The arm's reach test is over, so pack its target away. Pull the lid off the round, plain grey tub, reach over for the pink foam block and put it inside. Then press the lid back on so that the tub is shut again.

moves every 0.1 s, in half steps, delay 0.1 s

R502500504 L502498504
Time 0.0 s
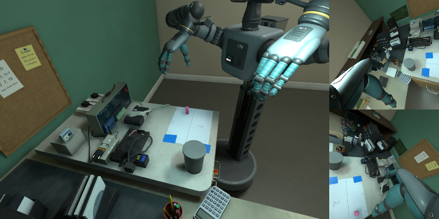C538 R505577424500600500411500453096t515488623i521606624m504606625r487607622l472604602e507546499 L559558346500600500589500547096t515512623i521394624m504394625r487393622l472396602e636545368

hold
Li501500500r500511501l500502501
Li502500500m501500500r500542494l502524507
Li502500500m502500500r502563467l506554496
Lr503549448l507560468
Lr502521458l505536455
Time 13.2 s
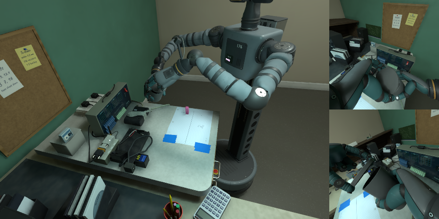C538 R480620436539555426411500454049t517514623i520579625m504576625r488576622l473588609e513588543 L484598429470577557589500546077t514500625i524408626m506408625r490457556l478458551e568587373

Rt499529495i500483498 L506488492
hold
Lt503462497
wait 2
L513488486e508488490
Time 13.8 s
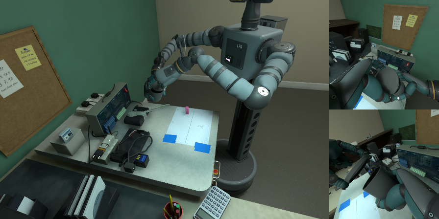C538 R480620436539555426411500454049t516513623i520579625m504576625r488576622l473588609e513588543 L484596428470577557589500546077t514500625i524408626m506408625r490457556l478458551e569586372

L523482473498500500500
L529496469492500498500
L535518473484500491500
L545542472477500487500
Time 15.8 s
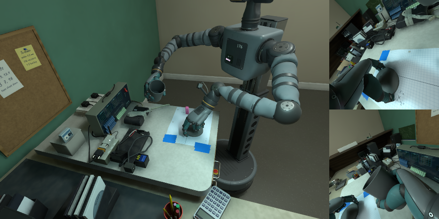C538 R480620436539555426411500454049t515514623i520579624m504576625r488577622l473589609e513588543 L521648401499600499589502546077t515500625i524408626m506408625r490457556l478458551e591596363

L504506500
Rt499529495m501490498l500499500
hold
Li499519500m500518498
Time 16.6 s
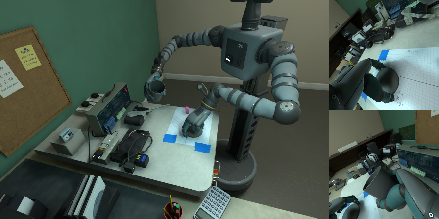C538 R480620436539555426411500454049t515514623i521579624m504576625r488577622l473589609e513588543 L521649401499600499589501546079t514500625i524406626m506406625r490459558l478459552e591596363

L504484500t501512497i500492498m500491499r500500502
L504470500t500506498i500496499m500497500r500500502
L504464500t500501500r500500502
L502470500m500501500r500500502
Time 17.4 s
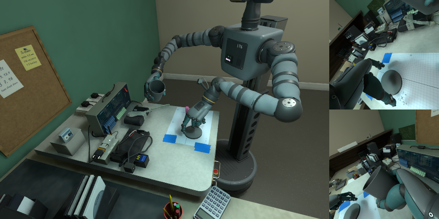C538 R480620436539555426411500454049t515514623i521579624m504576625r488577622l473589609e513588543 L521642401499600499589502546096t515510624i524397625m506396625r490460566l479461559e590593362

L502498502t500495501i500502500m500503500
L499490516t500490501i500508500m500508500
L499478536t500487500i500512500m500512500
L496468558t500490500i500511500m500512500
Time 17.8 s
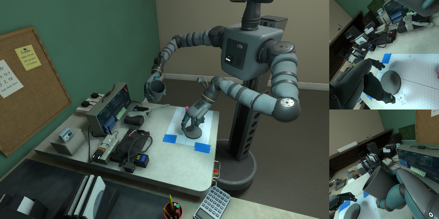C538 R480620436539555426411500454049t515514623i522579625m504576625r488577622l472588609e513588543 L521640403499600499589502546085t515502625i523403626m506402625r490460566l479461559e589593363

L493462572t500490500i500512500m500512500e431494531
L495468574500506500500t500489500i500512500m500512500e435492533
L495480566500514498500t500495500i500501500m500501500
L498490550500524498500t500484498i500505500m500506499r500500498l500500499
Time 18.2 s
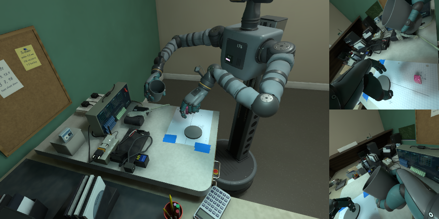C538 R480620436539555426411500454049t515514623i522579625m504576625r488577622l472588609e513588543 L519633418499600499590502543056t515489625i524419626m506418625r490460566l479461559e576592369

L499494534500532500500t500499500i500503500m500504500r500500501l500500501
L501500528502534500500t500496500m500504500r500500501l501500500
L499502528502532500500t500504501l500500501
L499502530500532500500t500502500
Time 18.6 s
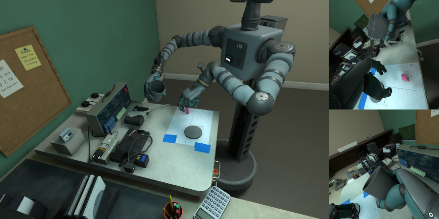C538 R480620436539555426411500454049t515514623i522579625m504576625r488577622l472588609e513588543 L519633426499600499598501521047t515483624i523421626m506421625r490460566l479461559e572592371

L499504530500534500500
L501506530502534500500
L501506530502532500500
L501506528500530498500e494494502
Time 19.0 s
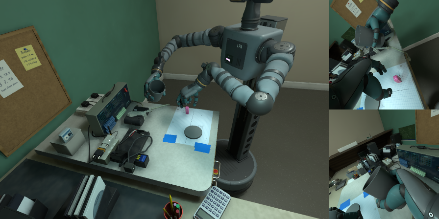C538 R480620436539555426411500454049t515514623i522579625m504576625r488577622l472588609e513588543 L518634433499600500600501496049t515485624i523421626m506421625r490460566l478461560e572592371

L499506524500528498500e494492502
Rt502529495i499484498r500492498l501499500 L499502518500522500500
L502500510502516502500
L504500504
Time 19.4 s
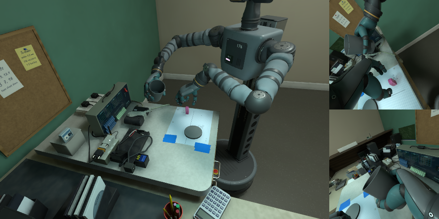C538 R480620436539555426411500454049t515513623i521579625m504576625r488577622l473588609e513588543 L517635438500600500597500477049t515485624i523421626m506421625r490460566l478461560e571591372

L502500502500502500500
L502500502
hold
hold
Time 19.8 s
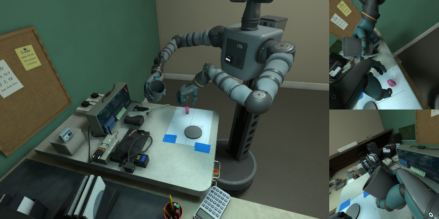C538 R480620436539555426411500454049t516513623i521579625m504575625r487576621l473588609e513588543 L517635439500600500597500475049t515485624i523421626m506421625r490460566l478461560e571591372

L504516498t500497500i500503500m500503500
L502532498t500491500i500509500m500508500
L502538498t500488500i500512500m500512500
L502534500t500489500i500513500m500512500
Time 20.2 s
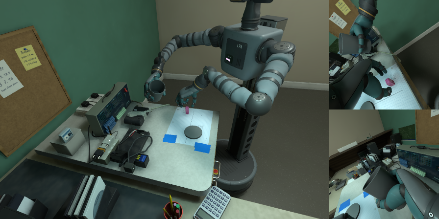C538 R480620436539555426411500454049t516513623i521579625m504575625r487576621l473588609e513588543 L517640438500600500597500475038t515480625i524427626m506427625r490460566l478461560e572593372

L502518500t500489500i500512500m500512500
Lt500491500i500506500m500505500
L504500500t500496500i500504500m500505500
Lt500498499i500503499m500502499
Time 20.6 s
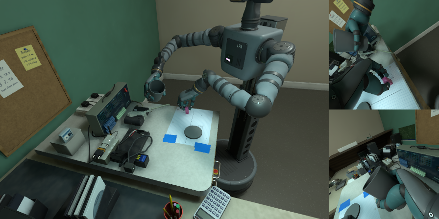C538 R480620436539555426411500454049t516513623i521579625m504575625r487576621l473588609e513588543 L517643439500600500597500475014t515468625i524439626m506438625r490460566l478461560e572596372

Lt501492497i499507498m500506498r500500498l501500498
L502496498t501485495i499509497m500508497r500500497
L502478498r500500497l501499497
L502456498t501490497m499504498r500500497
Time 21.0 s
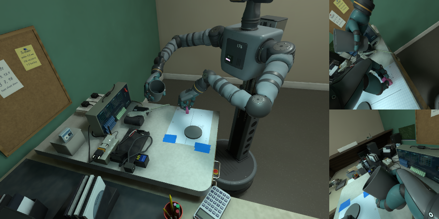C538 R480620436539555426411500454049t516513623i521579625m504575625r487576621l473588609e513588543 L517642438500600500597500475003t516462623i523445624m507444624r490460564l479461558e573595372

L500430498t501494498i499504499m499503499r500500497l501500497
L496410496t500496499i499503500m500502500r500500497l500500498e484446495
L486402489t500498500i499502500m500501500r500500497l500500498e486436493
L479406481502498500500t500499500r500499497l500499498
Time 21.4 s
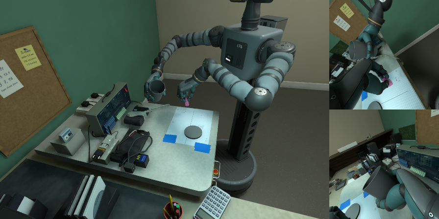C538 R480620436539555426411500454049t516513623i521579625m504575625r487576621l473588609e513588543 L516626438500600500597500475003t516462623i523445625m506443625r490460560l479460555e570587371

L477426479506488500500m500501500r500499499
L479446479512478500500t500499500i500502500l500499500
Rt500529496m501490497l499500500 L479458479516472499500i500501500r500500502l500500502
L477462477516470499500t500499500r500500503
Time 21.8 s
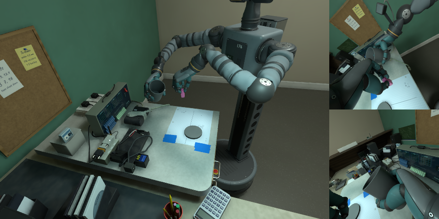C538 R480620436539555426411500454049t516513623i521579625m504575625r487576621l473588609e513588543 L510611434500600506599501486006t515465624i523445626m506443625r490459559l479459554e569578370

L471460475516468501500r500500503l501501503
Rt500531495i500486499r501493499l500496501 L467456471516468501500
L463454468516470501500r500500502
L463452468516470501500l500500501
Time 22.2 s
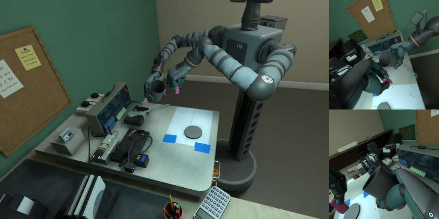C538 R480620436539555426411500454049t516513624i521579625m504576625r488577622l472586609e513588543 L503602428497598519599501510007t515466625i523445626m506443625r490459562l479460557e569576370

Ri500484498l500499500 L463452466516470501500t500498500
L463454468516470501500r500501501l500500501
L473466477516468501500
L481478487516470503500
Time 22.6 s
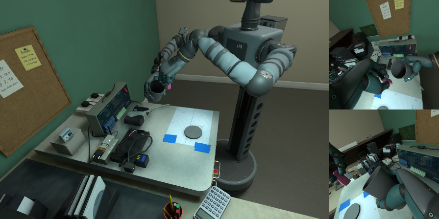C538 R480620436539555426411500454049t515513624i521579625m504576625r488577622l472586609e513588543 L494592422492595530594498533007t515466625i523445626m506443625r490460564l479460558e567572372

L470494507510482502500i500502500
L459510524504492500500e469494531
Re496498496 L467518531r500500501
L483518527t500497499m500502500
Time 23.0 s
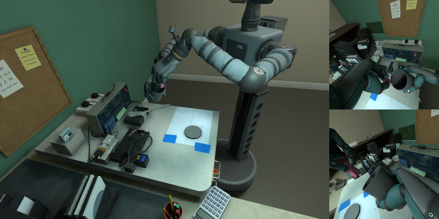C538 R480620436539555426411500454049t515513624i521579625m504576625r488577622l472586609e513588543 L486592425488593534590495544007t515466625i524445626m506443625r490460564l479460558e563571376

L495514516
hold
hold
hold
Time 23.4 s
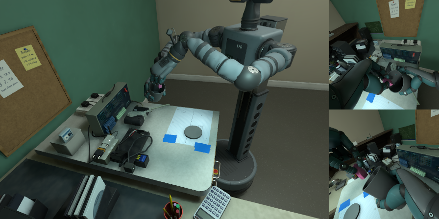C538 R480620436539555426411500454049t515513624i521579625m504576625r488577622l472586609e513587543 L484594428488593534590496544006t515466625i524445626m506444626r490460565l479460558e560571378

hold
L500514510
L497528520498498502500
L495536526
L493538526498498502500
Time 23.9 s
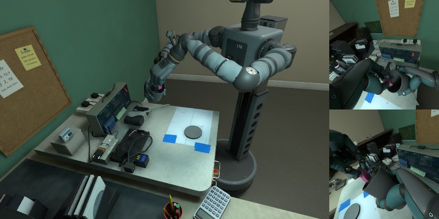C538 R480620436539555426411500454049t515513624i521579625m504576625r488577622l472586609e513587543 L484597430487593534590496544006t515466625i524445626m506444626r490460565l479460558e559573380

L495536522
L497530518
L500514510
L502504502
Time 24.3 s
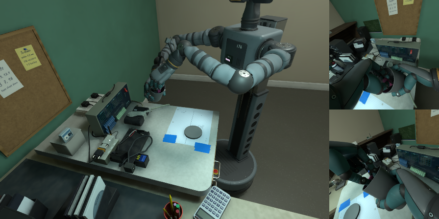C538 R480620436539555426411500454049t515513624i521579625m504576625r488577622l472586609e513587543 L482605435486594533589498545006t515466625i524445626m506444626r490460565l479460558e557576383

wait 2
Lm500501500l500500501
L504494496t500509502i502489502m501489502
L508482488t500531502i502466502m500471503
Rt501530495i499485499r500493498l501498500 L515468481t500543498i501459500m500459500r500500501l500501501
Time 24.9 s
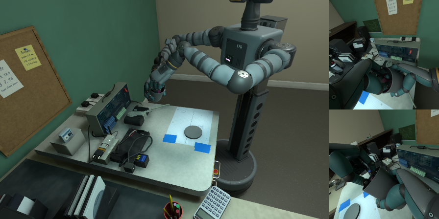C538 R480620436539555426411500454049t515513624i521579625m504576625r488577622l472586609e513587543 L482605435486594533589498545011t515468625i524443627m507441627r490460565l479460559e557577383

L525458467t501538496i499464496m500459497
L534454457498500500500t501545492i501467493m499464495
L546488454490500498500t501525494i499479494m499482496
L556530458484500493500t500504499i499495499m500498500
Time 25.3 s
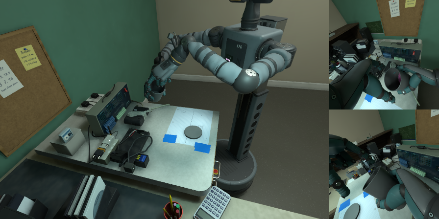C538 R480620436539555426411500454049t516513624i521579625m504575625r487577621l473585609e513587543 L486597428486594532589498545096t515511624i525398625m507394625r490460566l478461560e561573378

L562556460480500491500t499495502i499502501m500504501
L564566461480500491500m500504501
L566568461482500493500i500502501
L564566461482498493500e539518474
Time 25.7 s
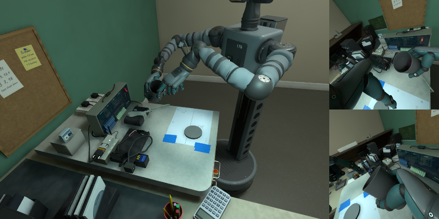C538 R480620436539555426411500454049t516513624i521579625m504575625r487577621l473585609e513587543 L499608419491598519589500546096t515513623i524393624m506393625r490460566l478461560e569577371

L562564462480498491500
L557560464478500491500
L551564466482500491500
L545566466490500494500
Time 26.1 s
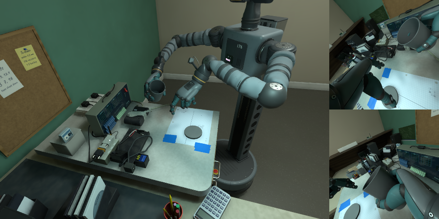C538 R480620436539555426411500454049t516513624i521579625m504575625r487577621l473585609e513587543 L512622410496600504589502546096t515512623i524394624m506393625r490460566l478461560e577581365

L539568468496500498500
Ri500484498r501493499l499499500 L529564471498500500500
L519552479
L511536486e516510497
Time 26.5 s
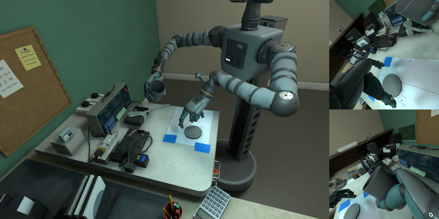C538 R480620436539555426411500454049t516513624i521579625m504575625r488577621l473585609e513587543 L520637403499600499589502546096t515512623i524394624m506393625r490460566l478461560e586587362

Rl499498501 L506518494e506500498
L502504498
L502500500
Rl500499500
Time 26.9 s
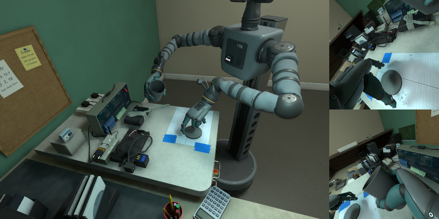C538 R480620436539555426411500454049t516513624i521579625m504575625r488577621l472585609e513587543 L521642401499600499589502546096t515512623i524394624m506393625r490460566l478461560e589589361

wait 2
L502514500
L500530500
L500534498
L500530498
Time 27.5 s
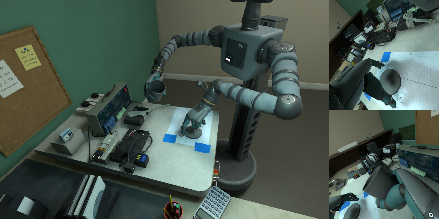C538 R480620436539555426411500454049t516513624i521579625m504575625r488577621l472585609e513587543 L521645401499600499589502546096t515512623i524394624m506393625r490460566l478461560e589590362

L500518500
hold
L502500500
hold
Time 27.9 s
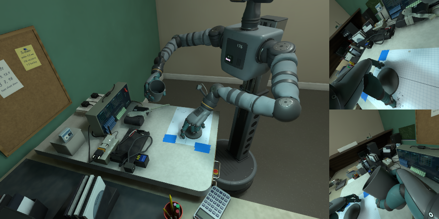C538 R480620436539555426411500454049t516513624i521579625m504575625r488577621l472585609e513587543 L521649401499600499589502546096t515512623i524394624m506393625r490460566l478461560e589592362

Lt500497501i500503501m500503500
Lt500495501i500505501m500505500
Lm500506500
Lt500496501i500505500m500506500
Lt500493501i500505500m500506500
Lt500493501i500505500m500506500
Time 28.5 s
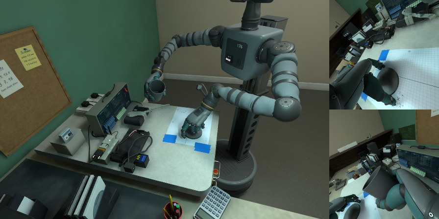C538 R480620436539555426411500454049t516513624i521579625m504575625r488577621l472585609e513587543 L521649401499600499589502546094t515509624i524400625m506400625r490460566l478461560e589592362

Li500505500m500506500
Lt500495500i500505500m500506500
L502500500t500494500i500505500m500506500
Lt500499500i500505500m500505500
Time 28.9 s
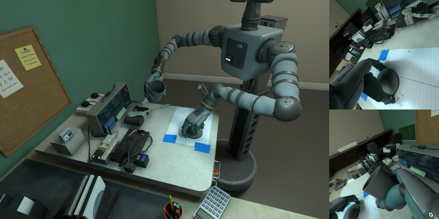C538 R480620436539555426411500454049t516513624i521579625m504575625r488577621l472585609e513587543 L521649401499600499589501546083t515505624i524407625m506407625r490460566l478461560e589592362

Lt500495501i500502500m500502500
Lt501488501i500505500m500505500r500500498l500499498
Lt501482502i499507501m500507500r500500497l501500497
Lt501481502i499508501m500508500l501499497
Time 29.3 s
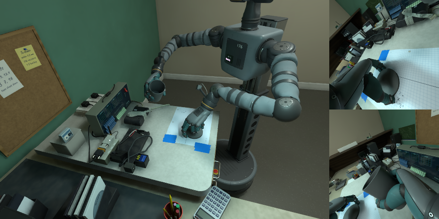C538 R480620436539555426411500454049t516513624i521579625m504575625r488577621l472585609e513587543 L521649400499600499589502546080t515504624i524409625m506409625r490460566l478461559e589592362

Ri500485498m500490496l501499500 L502496500t501481501r500500497l501499497
L502478500r500500497
L500454500r500500497l500500498
L496428504r500500497l500500498
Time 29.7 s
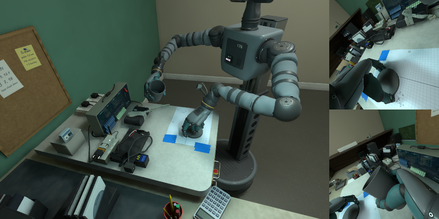C538 R480620436539555426411500454049t516513624i521579625m504576625r488577621l473585609e513587543 L521647401499600499589502546078t515502624i524409626m506408625r491460562l479460555e589592362

L490414508e478454497
L479414515506500502500r500499497l500499498
L469420519512500506500
L463428521520500509500
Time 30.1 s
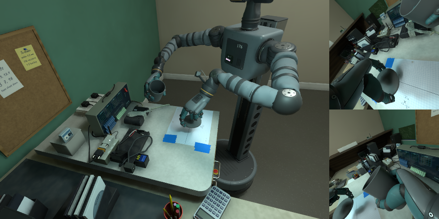C538 R480620436539555426411500454049t516513624i521579625m504576625r488577621l473585609e513587543 L518630402498600501589502546078t515502624i524409626m506408625r491460558l479460553e585583362

L459430524527502513500r499499499l500499499
L451426528529500515500
L445422532527500513500
L443420536527500513500r500499499l500500499
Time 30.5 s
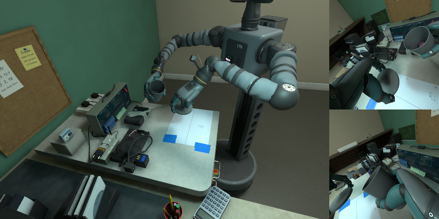C538 R480620436539555426411500454049t516513624i521579625m504576625r488577621l473585609e513587543 L508614408489598519589501546078t515502624i524409626m506408625r490459557l478458552e582579363

L444420536527500515500
L451428530529500515500e473486515
R504498500 L457442526529500515500
Rm500490497l499499500 L456464536520500511500
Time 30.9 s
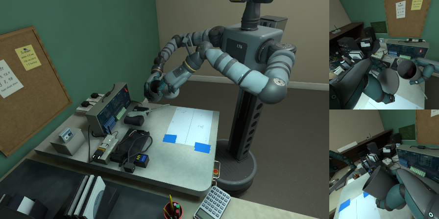C538 R480620436539555426411500454049t516513624i521579625m504576625r488577621l473585609e513587543 L495597417480590539589500546078t515502624i524409626m506408625r490458556l478458551e575576366

L456486548510500504500
L466506547
L483518533500500502500
L495516516
